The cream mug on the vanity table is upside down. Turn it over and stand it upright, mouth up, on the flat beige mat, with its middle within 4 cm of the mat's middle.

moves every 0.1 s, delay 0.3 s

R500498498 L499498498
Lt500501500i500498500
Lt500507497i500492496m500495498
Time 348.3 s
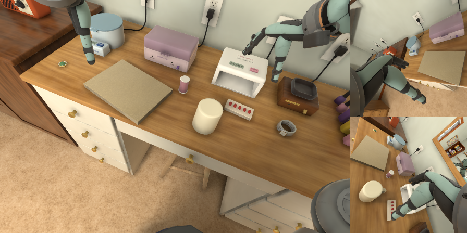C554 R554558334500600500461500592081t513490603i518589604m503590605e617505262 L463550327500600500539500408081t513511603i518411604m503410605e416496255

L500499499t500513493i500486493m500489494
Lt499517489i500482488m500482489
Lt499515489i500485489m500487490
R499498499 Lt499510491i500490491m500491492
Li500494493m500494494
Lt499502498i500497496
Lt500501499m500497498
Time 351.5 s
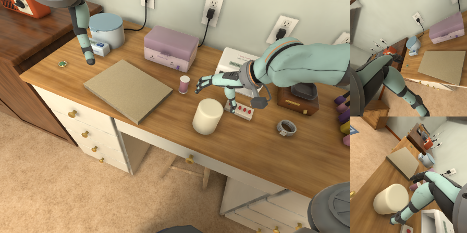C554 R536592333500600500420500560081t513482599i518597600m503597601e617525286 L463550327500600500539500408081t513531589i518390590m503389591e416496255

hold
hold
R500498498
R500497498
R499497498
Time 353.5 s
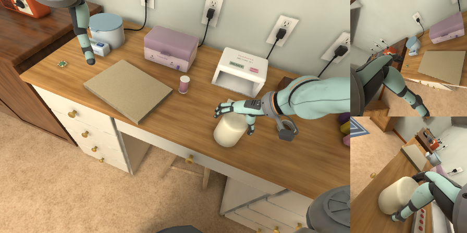C554 R553606323500600500415500553081t512487602i518594601m503593603e618515277 L463550327500600500539500408081t513531589i518390590m503389591e416496255

Rt500517504i500488504m500492502
Rt501524504i500483504m500489502
Rt501525502i500484503m500491501
Rt501524502i499482503m500490500
Rt501526502i499480504m500491500
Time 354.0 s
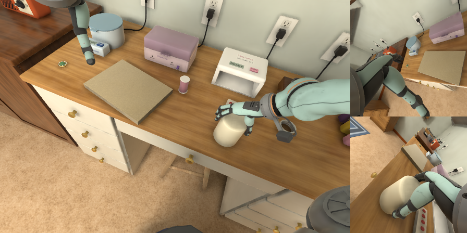C554 R553606323500600500415500553078t512495604i518587604m503585606e618515277 L463550327500600500539500408081t513531589i518390590m503389591e416496255

R500499499
Rm501493500
Ri499479504m501495500
hold
R499499500 L498499500t500498502i500503502m500503502
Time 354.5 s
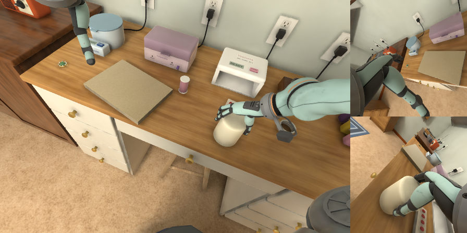C554 R553606323499600501415499553077t512495604i518588605m503580606e618515277 L463550327500600500539500408081t513531589i518390590m503389591e416496256

R499490500 L495502503500499497500t500492507i500508507m500508507
R497479500 L491505506501498494500t500489509i500512509m500512509
R492467503497502501500t502527502i497477504m501494500 L490505506501497491500t500490507i500510508m500510508
R488459506494504503500 L490505505501496488500t500496503i500502501m500501500
R485462508491505506500 L490504505501495486500t500506495i500502501m500501501
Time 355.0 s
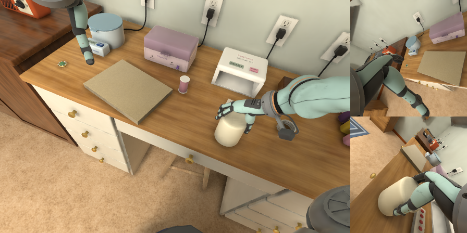C554 R552602323500600500415500553075t512497605i519587605m503581606e617512274 L461551329505600500541498409081t513525595i518396595m503396596e414498255

R484471510489507509500i498479504 L491505505501495486500t500503498i500502501m500502501
R483477511487509510500 L492506506501495486500t500500499
R482480512487509510500 L492506507501495485500
R480483513487509509500 L491506506501495485500t500496503
R479485513487509509500 L491506505501495485500t500494504i500504502m500502501
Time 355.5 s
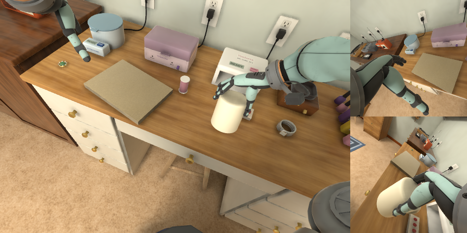C554 R545586327489598485421500561075t513496605i518587605m503581606e618513274 L458554332527596503547489412081t513524595i518402599m503401600e407503255

R479487512487509509500 L492505505501495485500t500488505i500510504m500506502
R479489513487509509500 L492505506502495486500t500499501i500499500m500500501
R478490513487509510500 L493506506502495486500t500502499m500498499
R478491513488509510500 L493506506501495485500m500497499
R477492513488509509500 L493506506501495485500
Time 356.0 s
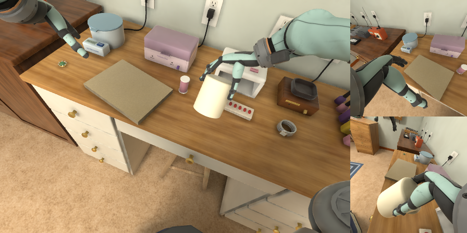C554 R532577335466586462433506574075t512496605i518587605m503581606e617524286 L454558337555583509550476417081t513514601i518409602m503406602e397513253

R477493513487509509500e488517522 L493506506501495486500
R477494513487509509500 L494507506501495486500
R477494513488509509500 L495507506501495485500
R477496513487509509500 L495506507501495485500
R477496513487509509500 L496506507501495486500
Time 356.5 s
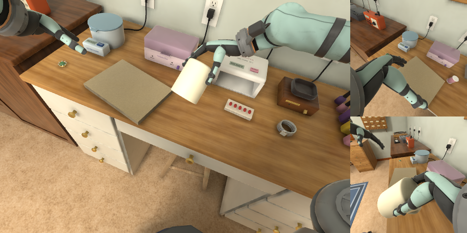C554 R519574343444566450445516582075t512496605i518587605m503581606e612533297 L451562342574565516550463422081t513519599i518403600m503403601e392522251

R476496513488509509500t503526502 L497506507501495486500
R476497512487509510500 L498507507502495485500
R477498512487509510500 L499507507502495485500
R477498512487509509500 L500506508501495486500
R476497512487509509500e483521513 L502505508501495486500
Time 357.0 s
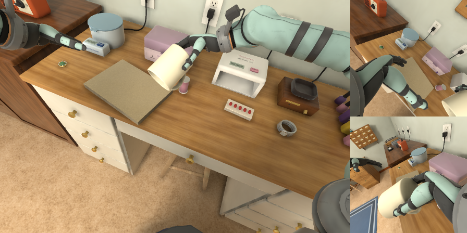C554 R505572351426541447455529585075t511496605i518587605m503581606e605542306 L450566347587542525545451425081t513519599i518403600m503403601e389532251

R476498512488509509500e482525512 L504505507501495485500
R476499512488509509500t504526502i497479503 L505504506501495485500
R476498513487509509500e480519511 L506503505501495486500
R475498512489508508500e478520511 L508503504501496488500
R476499512492506506500 L509501504501497491500
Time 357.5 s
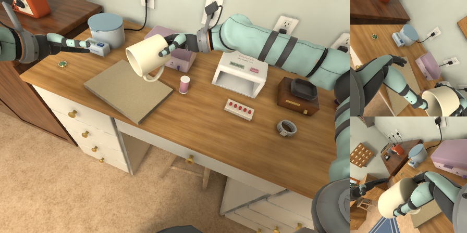C554 R493571358414517452462541583075t511496605i518587605m503581606e598551311 L451569352592518533537441428081t513519599i518403600m503403601e389540252

R481498509496504503500 L509500503501497494500
R486498506499502501500 L509500502500498496500
R493497502 L506498500
hold
hold
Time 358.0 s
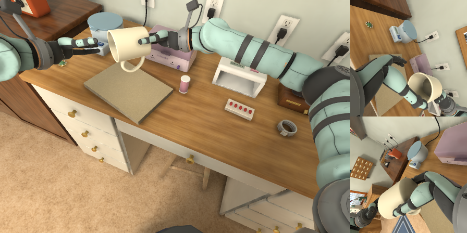C554 R480571365408501460466550579076t512496605i517588605m503581606e588557316 L456570355592501539531436430081t513519599i518403600m503403601e391545254

hold
hold
hold
L501498497
L501497496
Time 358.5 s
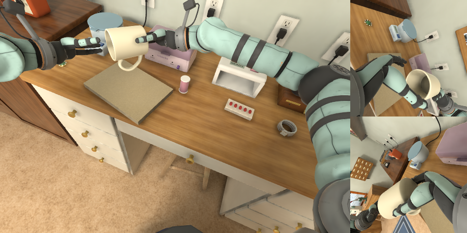C554 R479571366408501461466550580076t512496605i517588605m503581606e586558317 L456570356592500540531435430081t513519599i518403600m503403601e392545255

hold
hold
hold
L501498498e501510500
R500497498499500501500 Le501524499
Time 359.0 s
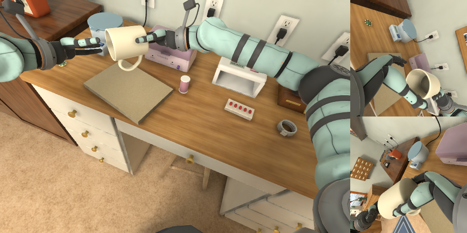C554 R479571366408501461466550580076t512496605i517588605m503581606e586558317 L456569355592500540531436430081t513519599i518403600m503403601e391544255

L501498497e502536498
R500498499500500500500 L501498498501500500500e505541499
Le509542499
Le514542500
L500498498e518541500
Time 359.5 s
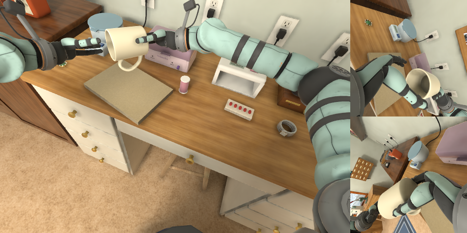C554 R479571366408500461466551579076t512496605i517588605m503581606e586558317 L457569355592501540531436430081t513519599i518403600m503403601e391553254

Rt502526502m502494500 Le523540502
Le527538503
L502498497500498500500e524529503
L507499494499495502500e513515501
L512498495499493503500
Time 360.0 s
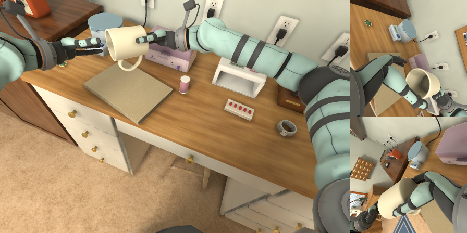C554 R479571366408500461466551579076t512496605i517587605m503581606e586558317 L457570355592501539531436430081t513519599i518403600m503403601e402579254

L517498500499492503500
L519499505499493503500t500498500i500503501
L519499507t500494503i500506503m500502501
R499498498 L515499507t500495502m500504502
L510498505t500497502m500505503
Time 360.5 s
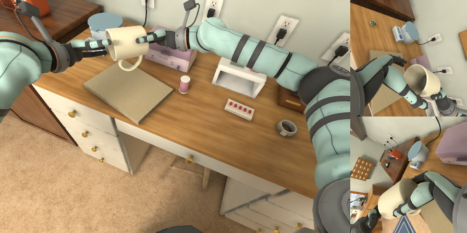C554 R479571366408500461466551579076t512496605i517587605m503581606e586558317 L464570356586506550542436436081t513519599i518403600m503403601e408583257

L506498502t500498501
hold
Lm500499500
Lt500497501i500505502m500502500
Lt500488502i500511503m500505500
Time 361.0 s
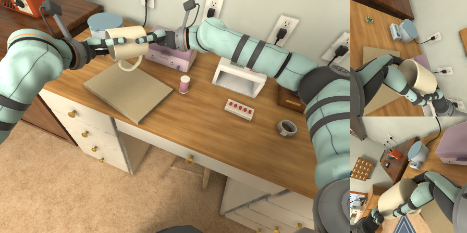C554 R479571366408500461466551579076t511496605i517587605m503581606e586558317 L469570359586507551543436436081t513513602i518408602m503408604e412582260

Lt501478503i499518504m500509501
Lt501475502i499519503m500509501
Rt504525502 Lt501476502i499524502m500514501
Lt501467500i500529500m500518500
Lm500515500
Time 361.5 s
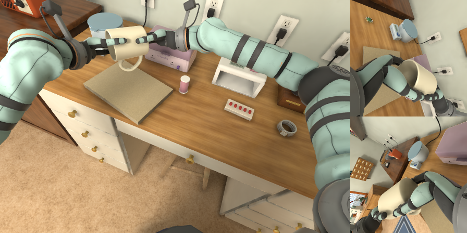C554 R479571366408500460466551579076t511496605i517587605m503581606e586558317 L469570359586507551543436436078t513504603i518414604m503413604e412582259

hold
L501498498i499524500
Rt503520502i499484503m501495500
R500498498t501507501i500494501m500498500
R500498499t500499500i500501500m500501500
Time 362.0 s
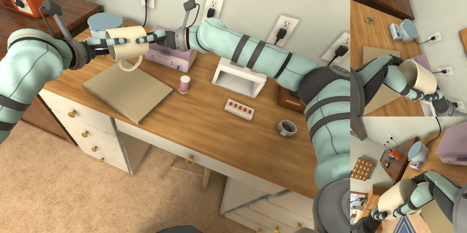C554 R479571366408500461466550579076t511495605i516586605m504581606e586558317 L469570359586507551543436436072t513503604i518418604m503418605e412582259

Rm500502500
Rt501500500i500502499m500503500
Rt501501500i500502499m500503500
R501498498t501498499i500505497m500506499
R505498500t502491496i501512494m500511497
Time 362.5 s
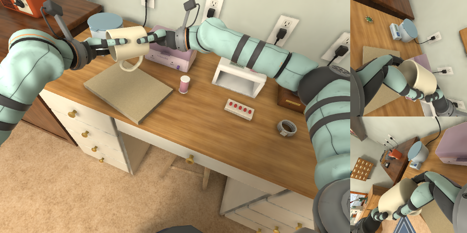C554 R479571366408500461466551579081t510491603i517588604m504582606e586558317 L469570359586507551543436436072t513503604i518418604m503418605e412582260

R511497503t502490495i501509494m500510496 L499498498
R518497505t501494497i501509494m500508497 L496499499500501503500
R524497506i501501498e507509494 L493500500500503506500
R530496507i501499501m500502499e509514492 L494501502501506510500
R535495507e511511492 L499502503501508514500
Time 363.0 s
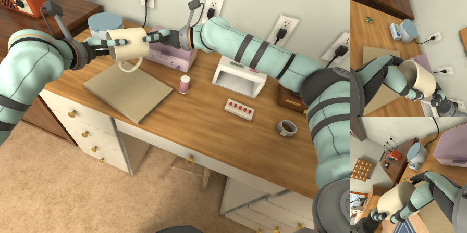C554 R483571367408500461466551579081t513484600i517596601m504593603e587558316 L469571359586507550543436436072t512503604i518418604m503418605e412582259

R536493506e512509491 L501503504500509516500
R534491503e510509491 L501503504500509516500
R529492500e508509492 L502503503501509516500
R524492498e506508494 L502503503501509516500
R518493497e504506496 L502503503500509516500
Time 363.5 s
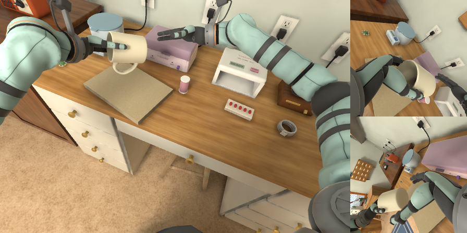C554 R503568372408500461466551579081t513483600i518596601m504596602e596564310 L467575361587531537548449429072t511503604i518418604m503418605e411574264

R512494497e502504498 L502503502500509517500t504467499i498525500
R506495498 L502504502500509517500
L502504502501508516500
L502504502501508516500
L502504501500509516500
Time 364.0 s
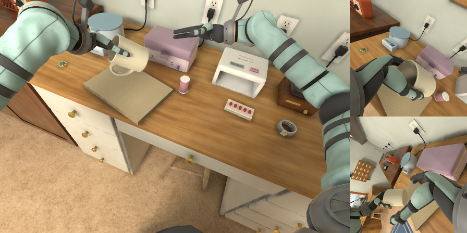C554 R512566372408500461466551579081t513483600i518595601m504596602e600566307 L469579363578559522548465420072t512502604i518418604m503418605e415566269

L502504501500509516500
L502504501500509516500
L503504501501509516500
L502504500501509517500
L502504500500509517500t501468499m502515499
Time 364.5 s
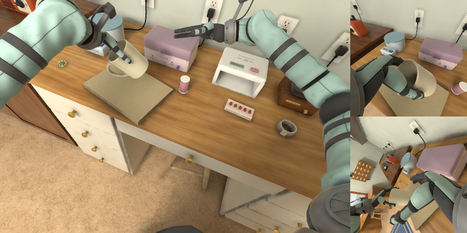C554 R512566372408500461466551579081t513483600i518595601m504596602e599566307 L469583365561578511543479412072t513502604i517418604m503418605e420561272

L502504500500508516500
L503505499501508516500
L502505499501509516500
L502505499500509516500
L502505499500509516500
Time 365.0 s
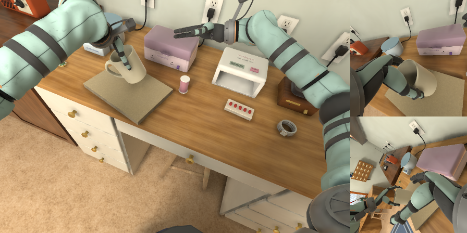C554 R512566372408500461466551579081t513483600i518595601m504596602e599566307 L470588366531595503531493405072t513502604i518418604m504418605e429556276

L502506499501508515500
L502507499501507513500
L501509498500504508500
L500510498500502503500
L500506498t500468499
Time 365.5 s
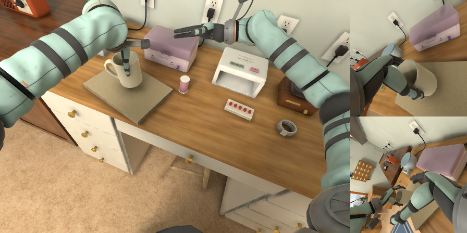C554 R512566372408500461466551579081t513483600i518595601m504596602e599566307 L470593366505600501517500401072t513502604i518418604m504418605e434554277

hold
hold
hold
hold
hold
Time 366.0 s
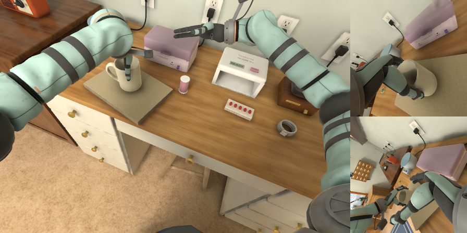C554 R512566372408500461466551579081t513483600i518595601m504596602e599566307 L471597366500600500514500401072t513502604i518418604m504418605e437556277

L498496497
hold
hold
hold
L500498498500500501500t499469499i499526500
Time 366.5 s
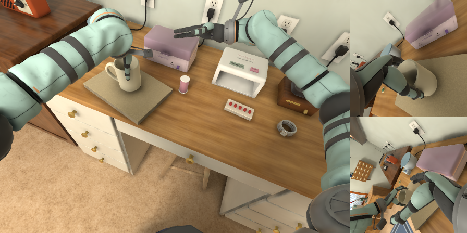C554 R512566372408500461466551579081t513483600i518595601m504596602e599566307 L470597366500600500514500401072t513502604i518418604m504418605e436556277

L500500499499500501500
L501501500498500501500
L500502499498499501500
L500502498
L499502497500500500500
